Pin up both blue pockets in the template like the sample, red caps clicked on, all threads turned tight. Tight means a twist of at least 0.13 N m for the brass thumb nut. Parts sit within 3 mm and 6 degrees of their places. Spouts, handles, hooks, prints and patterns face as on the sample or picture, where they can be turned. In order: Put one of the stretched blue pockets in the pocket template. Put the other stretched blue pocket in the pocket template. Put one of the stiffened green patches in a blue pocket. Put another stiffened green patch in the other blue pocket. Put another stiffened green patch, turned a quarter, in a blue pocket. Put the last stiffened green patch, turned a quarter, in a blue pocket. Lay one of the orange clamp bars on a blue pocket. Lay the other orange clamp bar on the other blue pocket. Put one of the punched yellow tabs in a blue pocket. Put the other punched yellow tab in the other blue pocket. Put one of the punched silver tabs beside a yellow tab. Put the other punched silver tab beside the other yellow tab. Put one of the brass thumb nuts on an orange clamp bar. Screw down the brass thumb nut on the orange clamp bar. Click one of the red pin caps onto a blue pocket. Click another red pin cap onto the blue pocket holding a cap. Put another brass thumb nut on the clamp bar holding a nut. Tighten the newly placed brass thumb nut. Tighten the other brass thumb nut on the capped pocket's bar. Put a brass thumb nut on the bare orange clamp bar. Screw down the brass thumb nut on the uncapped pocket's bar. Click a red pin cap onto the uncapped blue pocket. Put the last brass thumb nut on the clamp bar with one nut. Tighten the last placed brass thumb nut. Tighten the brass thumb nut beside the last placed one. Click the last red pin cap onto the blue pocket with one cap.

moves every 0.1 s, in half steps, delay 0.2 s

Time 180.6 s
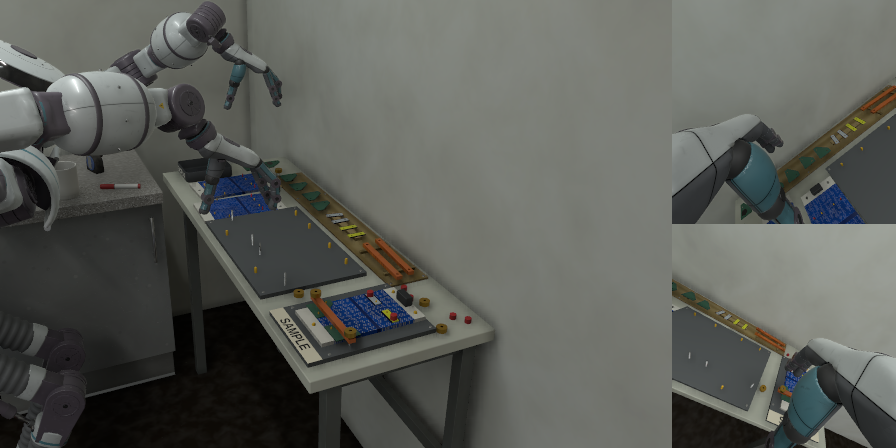C525 R451647585500600499594500535119t521486652i530630654m506630655e352581487 L442630726500600500406500465119t522514652i530370654m506370654e341624787

hold
R500496500 L500496500
R500486500e506504492 L498486501e513512495
R497474499e510502486 L498474501e519514493
R499466498e510490486 L499466498e518502491
R500458500e509480488 L499456498e517490488
R498448501e507476491 L499446498e518484485
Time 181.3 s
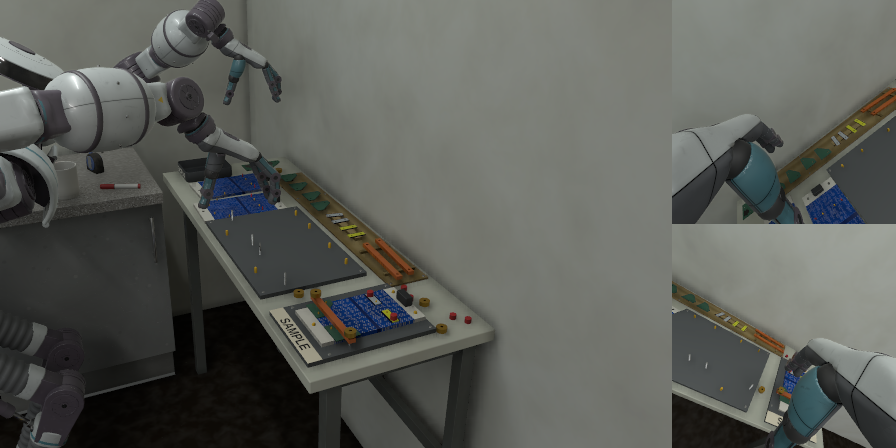C525 R450643585500600499594500535119t521486652i530630654m506630655e353581485 L441625726500600500406500465119t522514652i530370654m506370654e343626786

R498448501e504472492 L500450500e516480486
R500456500e502470495 L500458500e509478490
R502460499e503470497 L500460500e507478491
R502462499e503470497 L500460500e506476492
R500464500e501468497 L500464500e504476492
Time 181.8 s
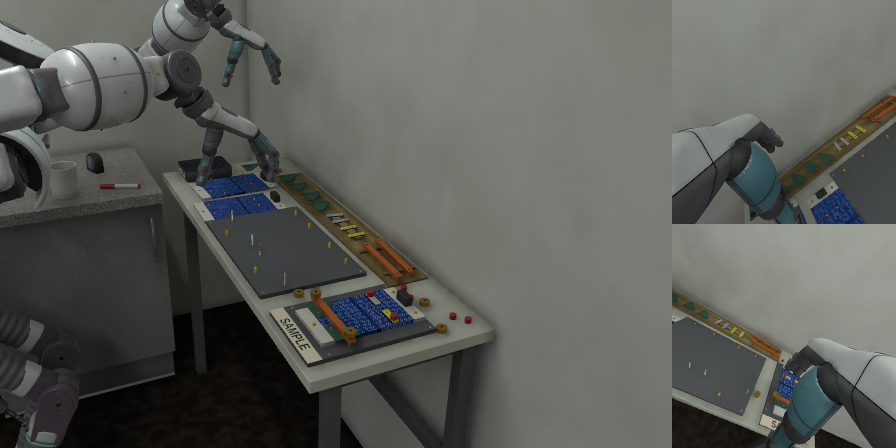C525 R450630584500600499594500535119t521486652i530630654m506630655e355574483 L441612726500600500406500465119t522514652i530370654m506370654e347621783

R500464500501500497500e501470496 L500464500e504476494
R500456500e501466497 L500458500e506472492
R498454501500500500500e502462499 L500454500501500497500e506470492
R498458501e502462499 L499458498e504472492
R500462500e502464499 L500462500500500500500e504472492
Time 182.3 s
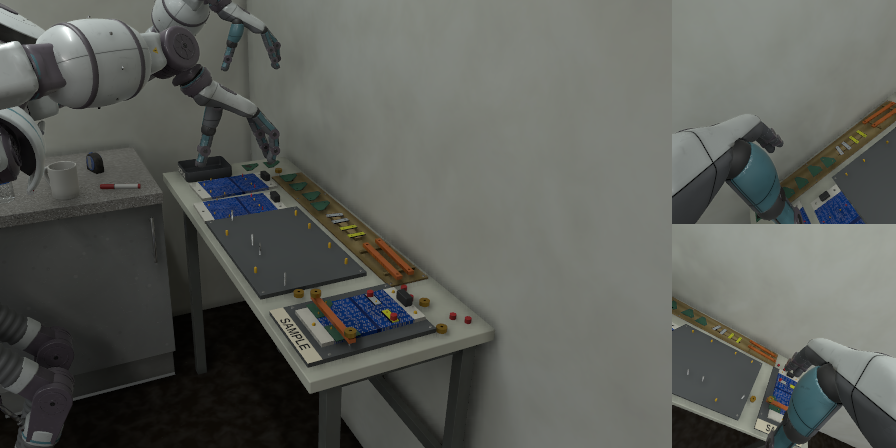C525 R450619584501600500594499535119t521486652i530630654m506630655e355566482 L441601726501600501406501465119t522514652i530370654m506370654e349614780

R502460499e502464499 L502460499e505470490
R502458499e502464499 L500458500e505470490
R500460500e499462498 L500460500e503472490
R498460501e499462498 L500462500e505472490
R500462500e502462499 L500462500e504474488
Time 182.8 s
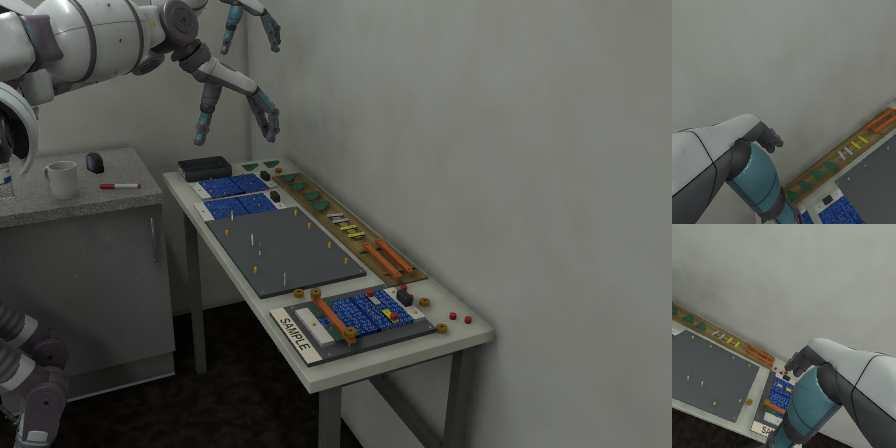C525 R450608584501600500594500535119t521486652i530630654m506630655e356555482 L441590726501600501406501465119t522514652i530370654m506370654e350606778

R500464500e502462499 L500464500e504476488
R503472501e504462499 L502474499e502482489
R503484501e506470498 L503486501501500502500e502492489
R503496501e506486498 L503500501e507506489
R502504499501500502500e504500499 L503506501e506512494
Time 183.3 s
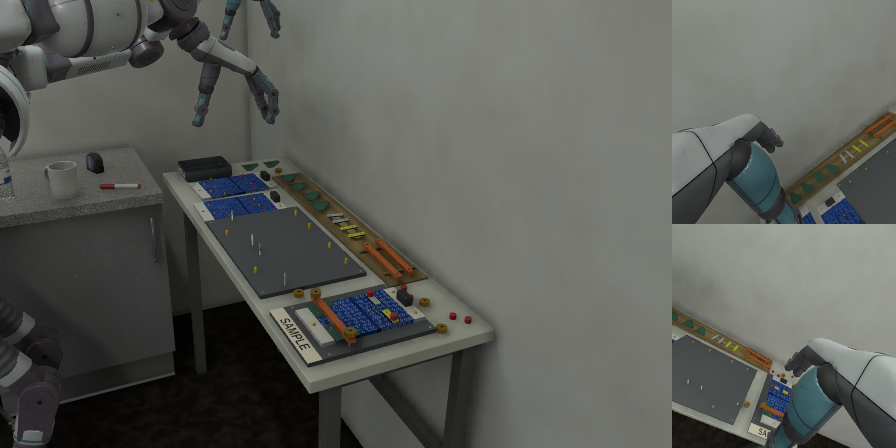C525 R450599585501600499594500535119t521486652i530630654m506630655e356545482 L441581726501600501406501465119t522514652i530370654m506370654e351599775

Re502506499
L500494500500500500500
hold
hold
R498498501 B501497501
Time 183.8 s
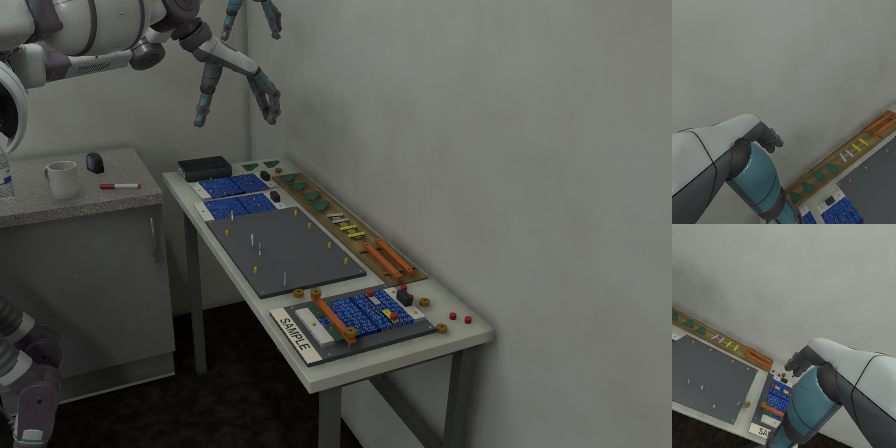C525 R451599585500600500594500535119t521486652i530630654m506630655e357544482 L442582726500600501406500465119t522514652i530370654m506370654e352601774

B504492504
B509485507
B512479509
B515473511
B517469514
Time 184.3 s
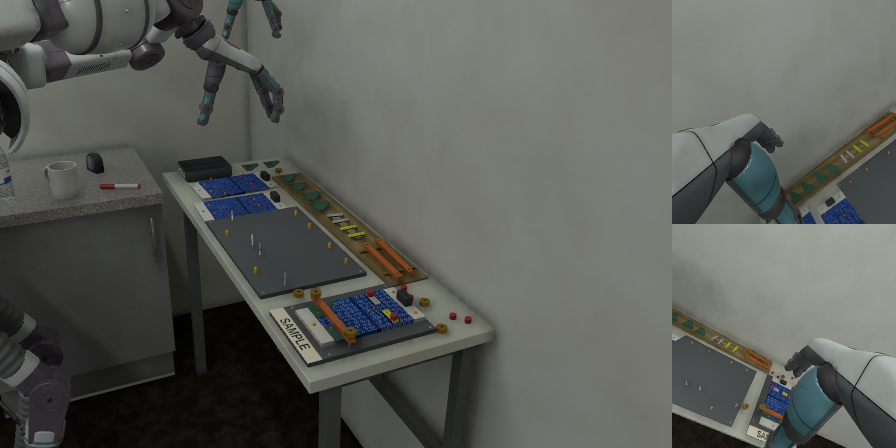C525 R454599584500600499593500537119t521486652i530630654m506630655e361543480 L443581726500600501407501464119t522514652i530370654m506370654e353601772

B519467515
B520466516
B519466515
B518468515
B516471513
